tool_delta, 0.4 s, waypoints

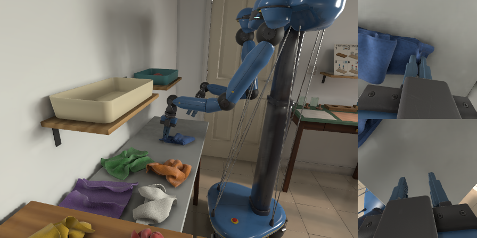R 98 488 1408, -44 83 -34, -60 0 80, 44. L -69 548 1168, -19 98 -6, -96 -17 22, 7. Base. Camera 577, 1 35 94, 100 -2 0

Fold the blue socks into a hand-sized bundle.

R500500500 L503487478478500498499 B500500500
